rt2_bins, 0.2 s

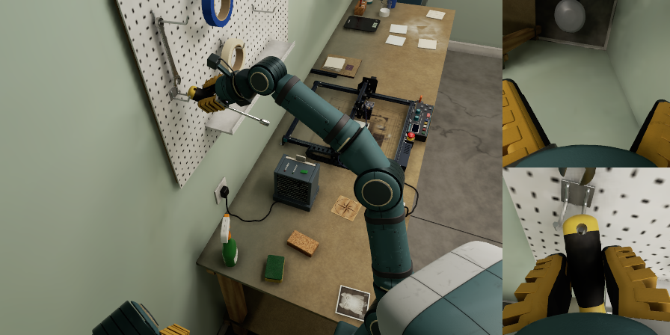R 638 -384 740, 86 1 -51, 20 -93 30, 28. L 436 180 614, 0 0 -100, 0 100 0, 87. Camera 185 241 1321, 32 -58 -75, -91 -42 -7

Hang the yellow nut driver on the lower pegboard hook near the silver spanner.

0 129 128 126 129 123 128 201 128 128 128 128 128 128 1
